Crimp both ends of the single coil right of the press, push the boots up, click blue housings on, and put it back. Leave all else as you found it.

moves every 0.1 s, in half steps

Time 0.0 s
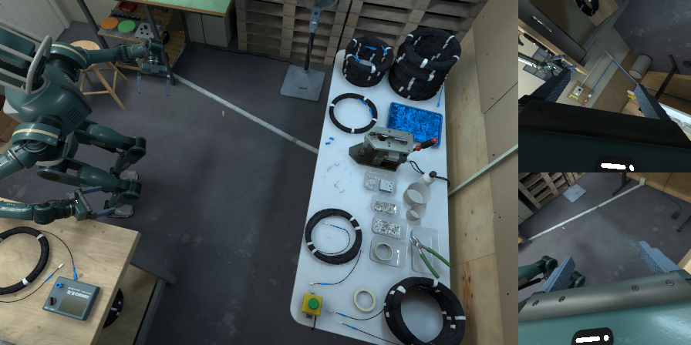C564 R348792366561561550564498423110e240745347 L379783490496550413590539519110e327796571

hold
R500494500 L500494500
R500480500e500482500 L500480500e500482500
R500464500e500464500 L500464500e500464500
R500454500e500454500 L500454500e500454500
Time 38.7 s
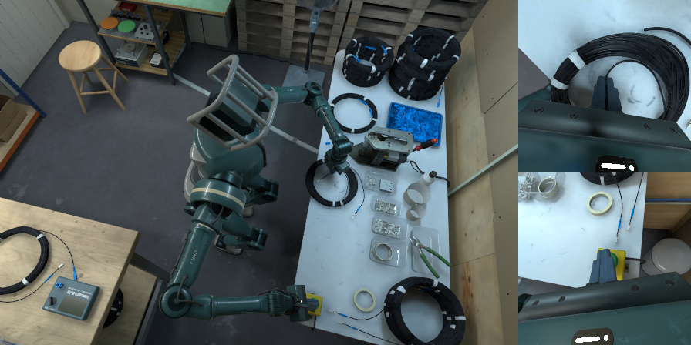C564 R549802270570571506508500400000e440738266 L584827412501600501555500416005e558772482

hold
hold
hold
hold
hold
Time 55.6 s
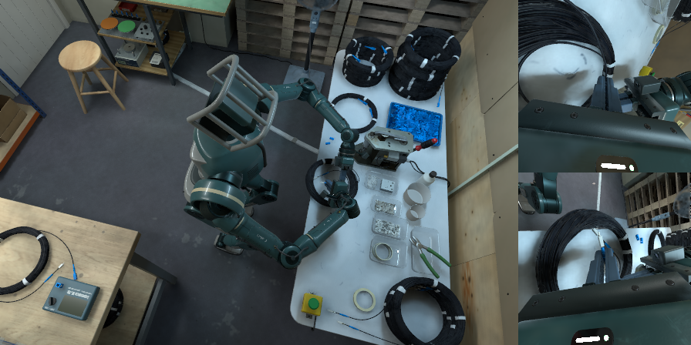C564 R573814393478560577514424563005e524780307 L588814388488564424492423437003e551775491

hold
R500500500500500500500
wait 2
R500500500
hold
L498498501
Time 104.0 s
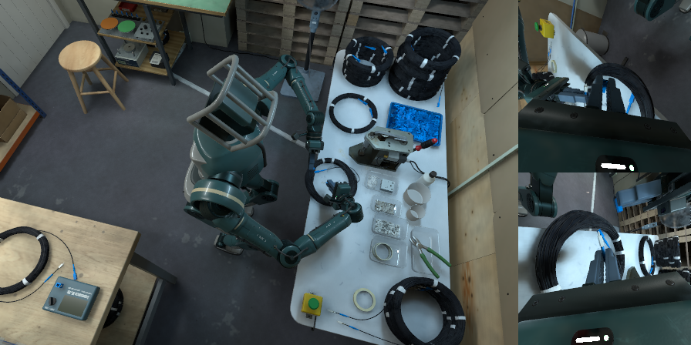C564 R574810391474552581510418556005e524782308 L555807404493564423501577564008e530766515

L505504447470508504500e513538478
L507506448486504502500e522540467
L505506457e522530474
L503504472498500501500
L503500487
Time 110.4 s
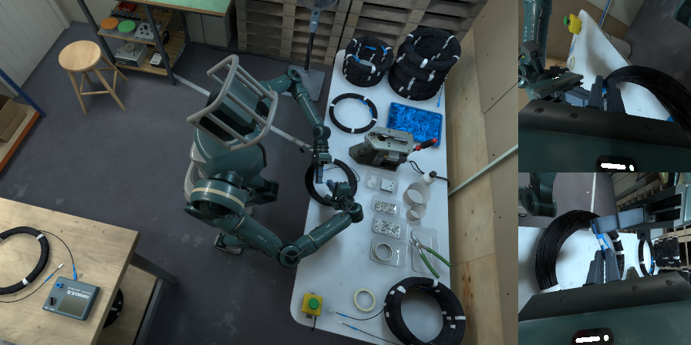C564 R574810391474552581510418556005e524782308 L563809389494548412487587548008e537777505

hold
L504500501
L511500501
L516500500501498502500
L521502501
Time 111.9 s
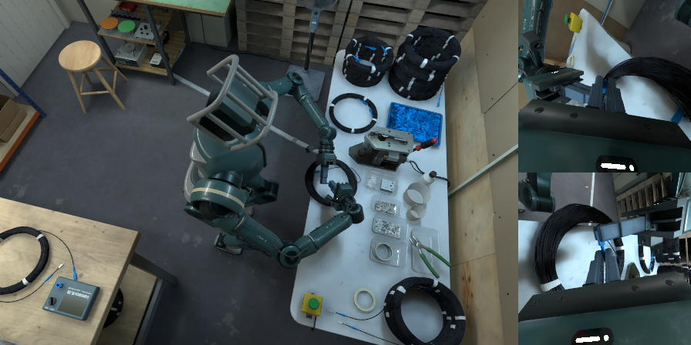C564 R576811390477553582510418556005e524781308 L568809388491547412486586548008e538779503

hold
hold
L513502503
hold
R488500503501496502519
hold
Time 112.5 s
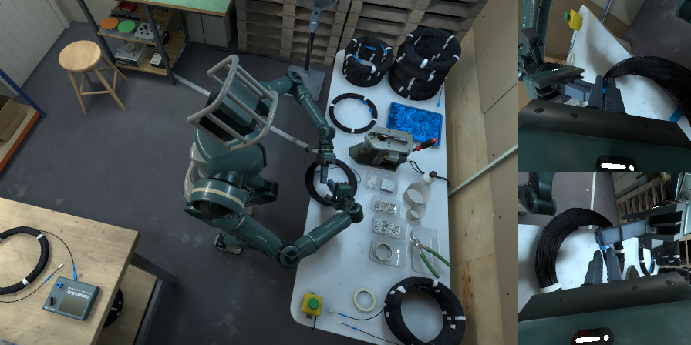C564 R575811391476553581510418556013e524782308 L569809389493548412486586548008e538778503

hold
hold
R499500498
R502496493
R507490486
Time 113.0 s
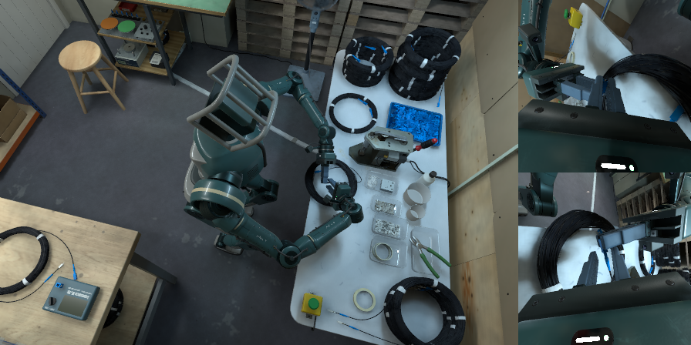C564 R575810390475553581510418556024e524782308 L569809389494548412486586548008e538778503

R513480470500502500500
R515474453499506498500
R505472439497514495500 L500500500
R490476430493522489500e452486420
R470482423490534486500
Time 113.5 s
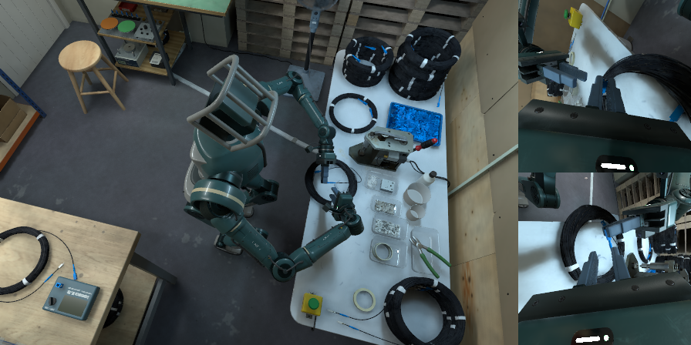C564 R575804375489557582513419558024e518778296 L569810389494548412486586548008e538778504

R454488419485544483500
R445490417483548482500
R447490425483544484500
R458492443487534489500
R472494464492522494500
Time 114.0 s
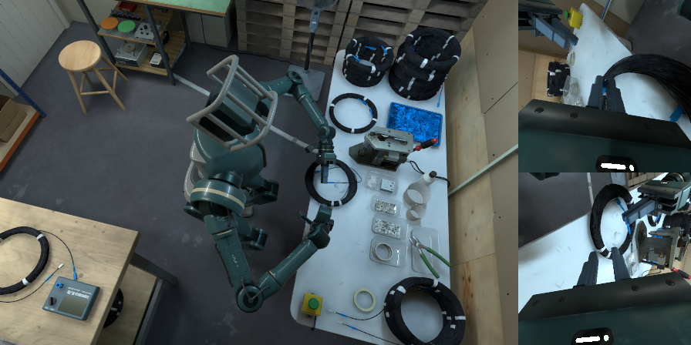C564 R563801357525566571524425561024e491771272 L569809389494548412486586548008e538778504

R485498481497512497500
hold
R500500500
hold
hold
hold
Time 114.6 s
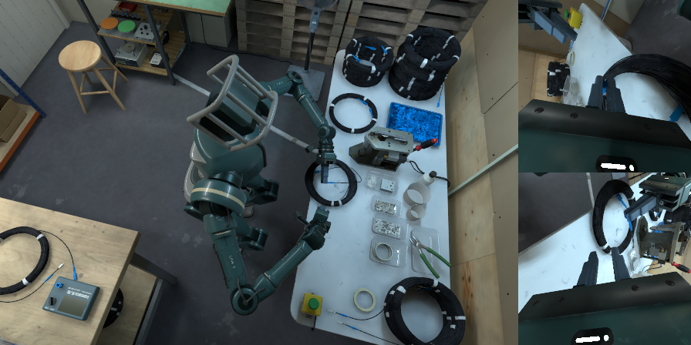C564 R561801355530566569527425561024e487770270 L569809389494548412486586548008e538778504

L501504502512506497500
L502508506525512491500
L503514510542518487500
L502520516557522481500
L506524521568524476500e565464448
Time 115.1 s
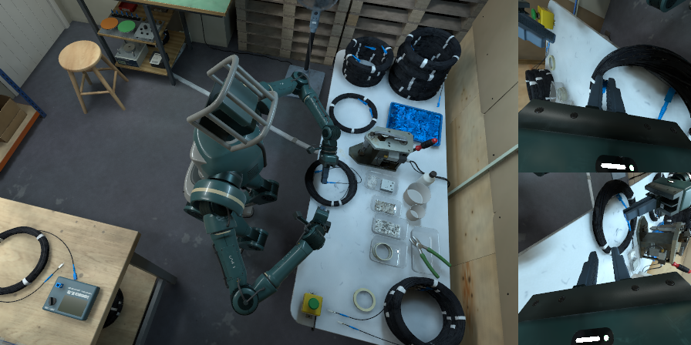C564 R561801355530566569526425561024e487770270 L569812391490571431501570572008e546774498

L506524523571524471500
L508522523570522467500
L508522521568520466500
L506526517556514471500
L504530514541510477500
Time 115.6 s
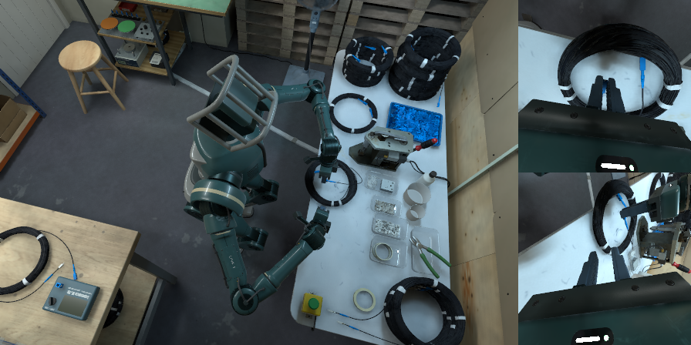C564 R561801355530566569526425561024e487770270 L571818397504598481527517595008e561767479

L502534508524506488500
L501534502509502496500
L498528501
L498518501
L500508500
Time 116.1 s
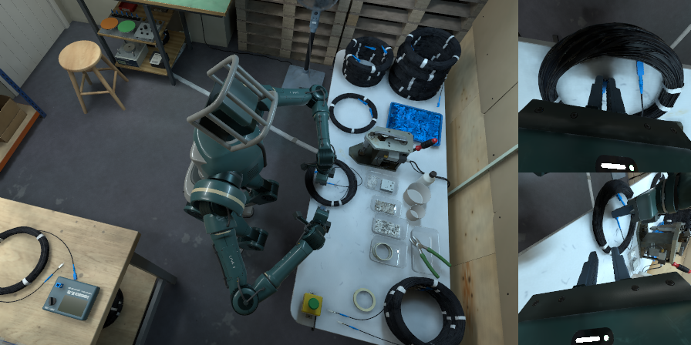C564 R561801355530566569526425561024e487770270 L572826398512599496531500595008e562770475

hold
hold
R500500500500500500532 L500500500500500500525
hold
hold
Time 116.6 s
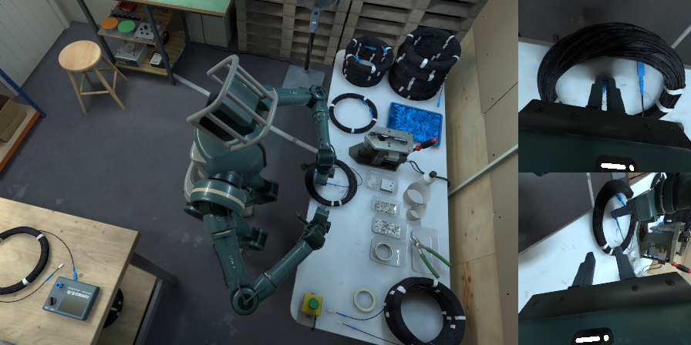C564 R561801355530566569526425561039e487770270 L572827398512599496531500595008e562770475

hold
hold
hold
hold
hold
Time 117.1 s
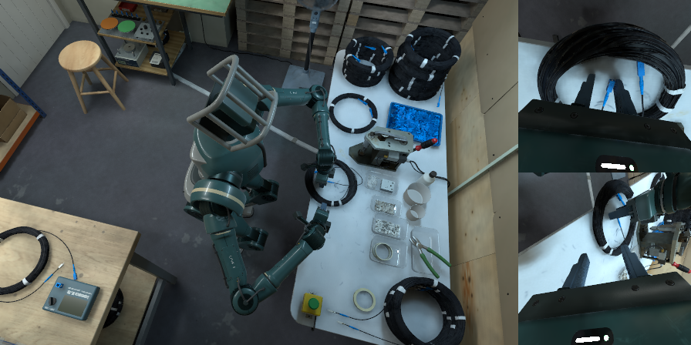C564 R561801355530566569526425561056e487770270 L572827398512599496531500595033e562770475

hold
hold
L500496500
L500482500
L500464500
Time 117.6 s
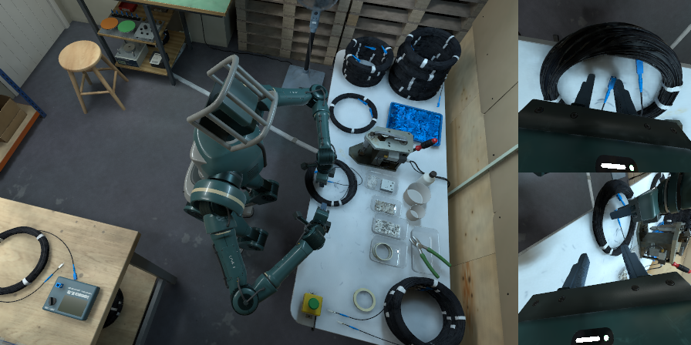C564 R561801355530566569526425561056e487770270 L572824398512599496531500595033e562769475

L501444502
L500430508500496500500
L504430524499482496500
R501500502499500502500 L508440546498466494500
R501504510495506512500 L512454571499446490500
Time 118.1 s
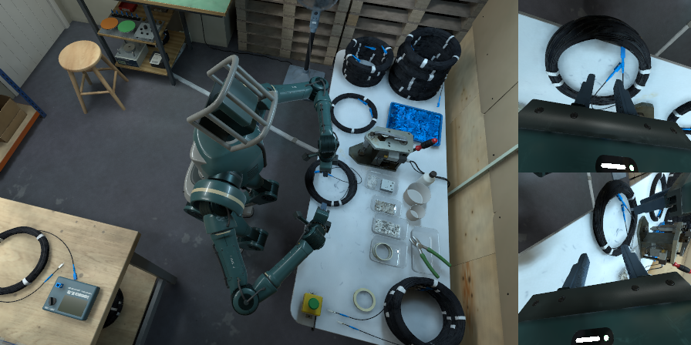C564 R561801355529567568528426561056e487770271 L573807405516599498514500599033e562762479

R502508522492512523500 L517462589501432487500
R500514541486520541500 L520468598501428487500
R498516556482528558500 L520470600503426487500
R499520566481528571500 L518470601505426488500e472468551
R498522571487526576500 L518468601507426488500e473454548
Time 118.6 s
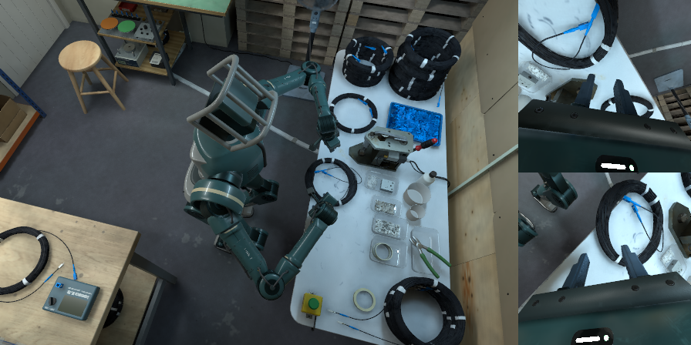C564 R561805367508583555565454560056e507770281 L577799429524596513454500589033e555756496

R496522573495522576500 L518466601510426489500e473450546
R496520571500518572500 L518468599510426491500e473452540
R500512554504512555500 L519468594510428491500e477452529
R499508537505506536500e519506532 L515472589511432493500e477452525
R499504519504502515500e511506520 L509478568509450496500e484462517
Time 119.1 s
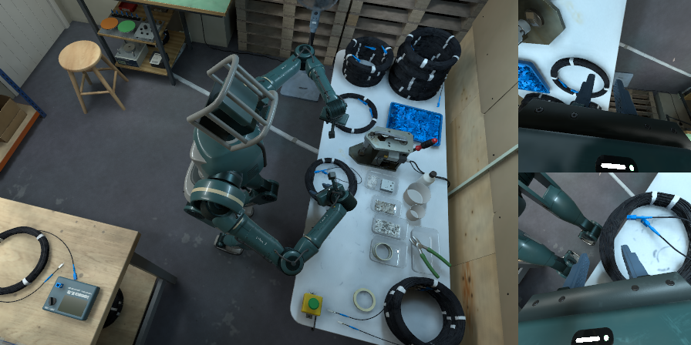C564 R561809383468577555587500550056e524772300 L582790457515592537407500536033e548743506

R502502506501500504500 L507486544508468498500e490484511
L506492521504484499500e497496503
L502498506e500500500
Le500500500
R500498500
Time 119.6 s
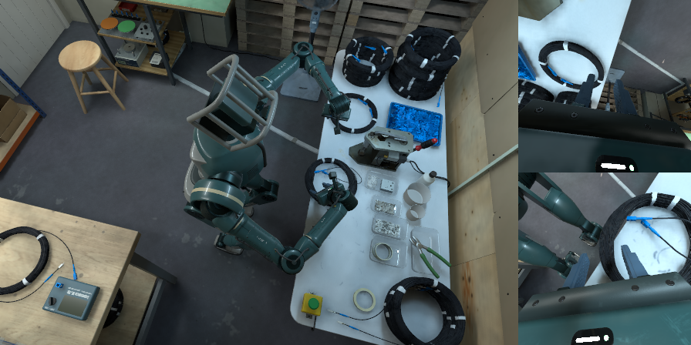C564 R561809383468577555587500550056e525772301 L583789461511591541404500527033e546741507

hold
hold
hold
R497512505
R492526510500502500500
R488544518
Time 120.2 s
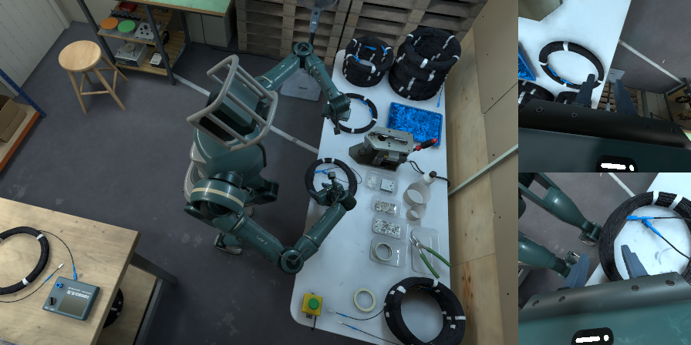C564 R560812384468577556587500550056e524774301 L583789461511591541404500527033e546741507

R487554520
R488552518
R493542512
R498530507
R499518502
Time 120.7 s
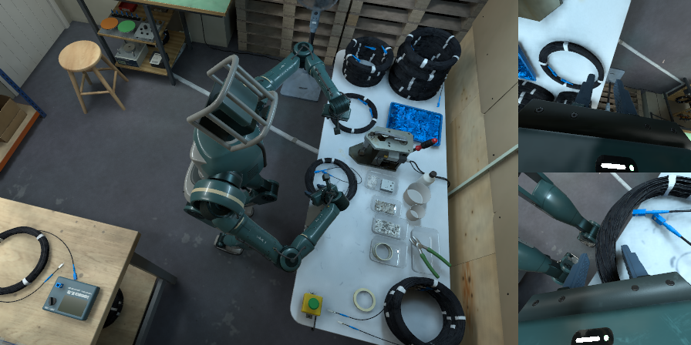C564 R558823388468577556587500550056e523779304 L583789461511591541404500527033e546741507

R498508501
hold
R500500500
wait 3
R500500500501500502460
R500500500501500502460
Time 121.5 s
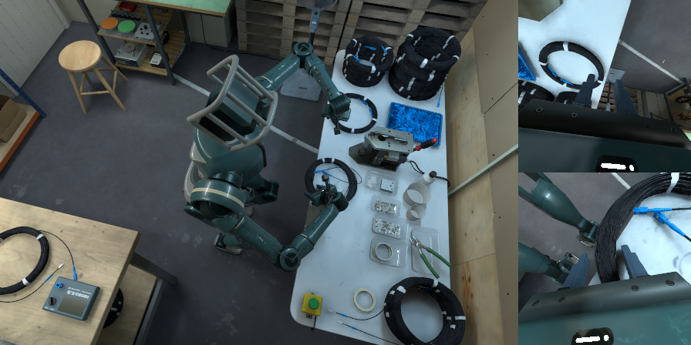C564 R557825388468577556587500549054e523780304 L583789461511591541404500527033e546741507

R500500500500500500460
R500500500500500500460
R500500500500500500463
hold
hold
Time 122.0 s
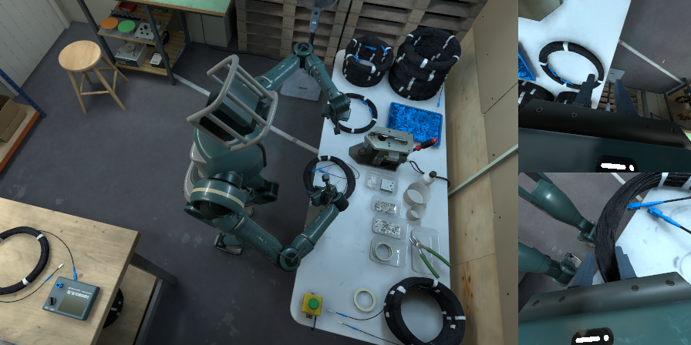C564 R557825388468576556587501550035e523780304 L583789461511591541404500527033e546741507

hold
R498500499500510500500
R495500495500520500500
R491500490500534500500
R488500487500548500500
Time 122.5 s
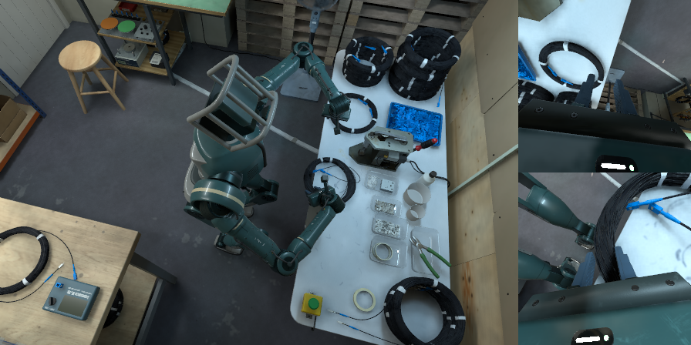C564 R556825388475576560593501538035e519781299 L583789461511591541404500527033e546741507

R488500485500556500500
R491502482500560500500
R496502485500558500500
R500500485500558500500
R506500484500558500500
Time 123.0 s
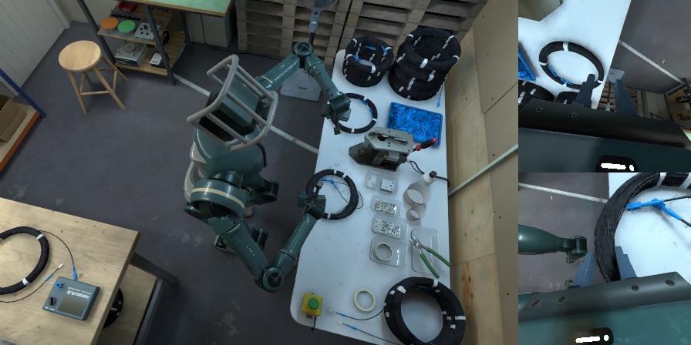C564 R554825384509577564599500486035e506782287 L583789461511591541404500527033e546741507

R510500483500558500500
R513500480501558502500
R516500475502554501500
R515500461502544499500
R509500446500532500500
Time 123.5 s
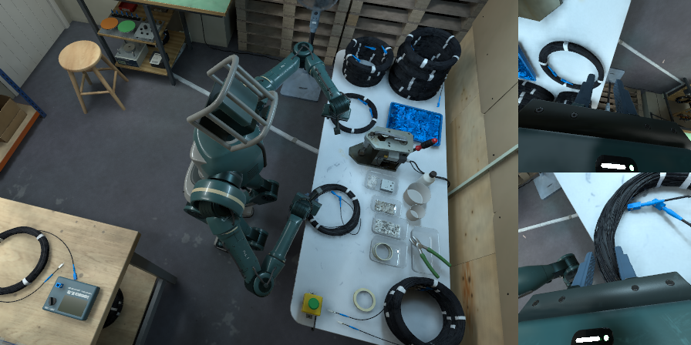C564 R558824377538576553581500442035e498786284 L583789461511591541404500527033e546741507

R501500432500518500500
R497500424500508500500
R496500422498504501500
R495500427498504501500
R497500443
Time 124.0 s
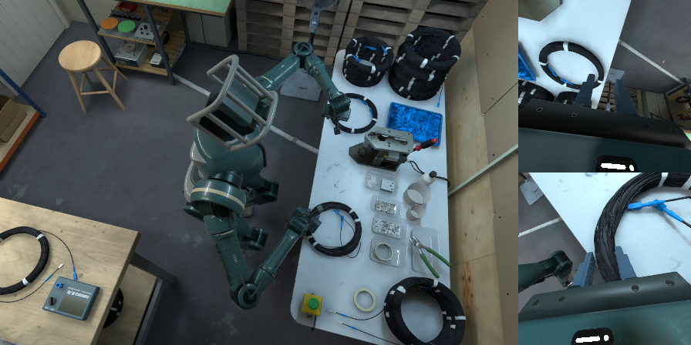C564 R557824360542577549576500435035e486779274 L583789461511591541404500527033e546741507

R498500461
R499500482500502500500
hold
hold
R500500500500502500523
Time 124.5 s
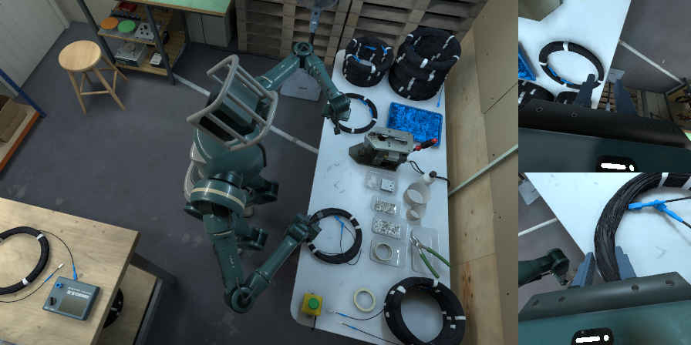C564 R557824353542576549575500434035e482777272 L583789461511591541404500527033e546741507

hold
R500500500500500500500
hold
hold
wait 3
R500498500
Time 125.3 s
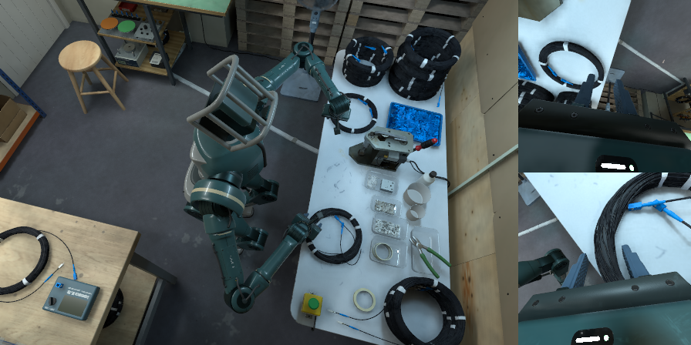C564 R557824353543576548575500434058e482777272 L583789461511591541404500527033e546741507

R498488499
R495476495
R491458490
R488442485
R486432477502500499500
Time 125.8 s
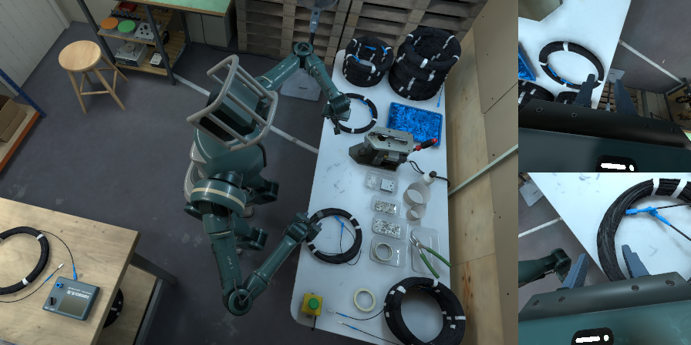C564 R556818352543576548575500434058e481772270 L583789461511591541404500527033e546741507

R486428471503498497500
R487428460507498494500
R487432452508498492500
R491444457507498494500
R495464472505498497500
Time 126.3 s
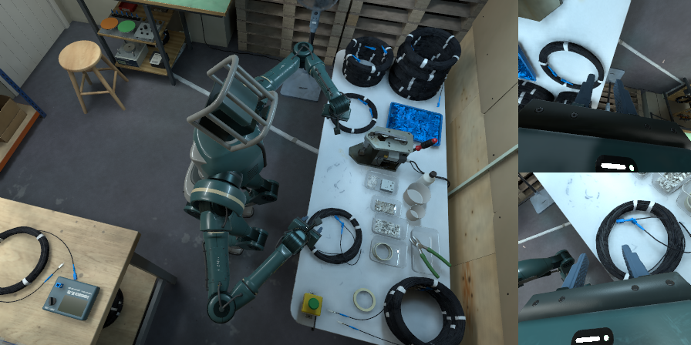C564 R552798341546572553576500435058e469760264 L583789460512591541404500527033e546741507

R498484486
hold
hold
hold
R500500500
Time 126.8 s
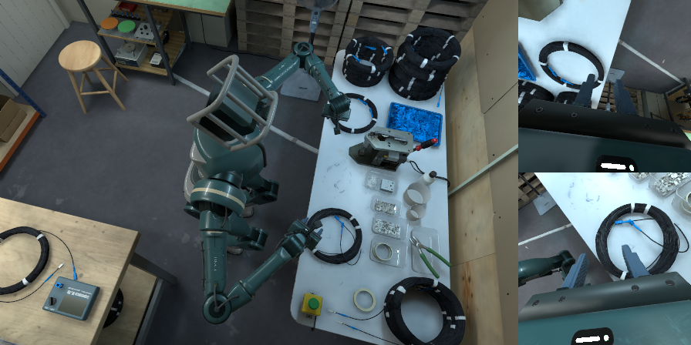C564 R552796339546571554576500435058e467758264 L583789461511591541404500527033e546741507

hold
hold
hold
hold
hold
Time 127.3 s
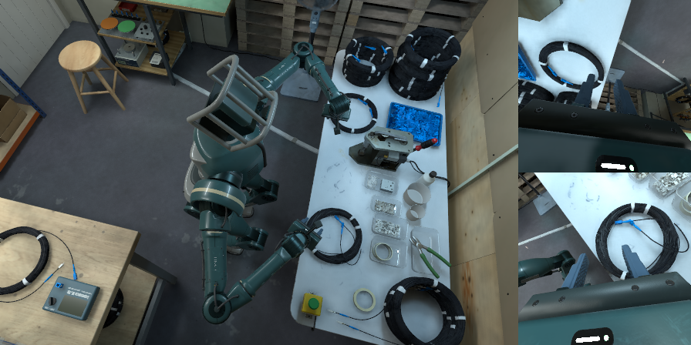C564 R552796339546571554576500435058e467758264 L583789461511591541404500527033e546741507

done
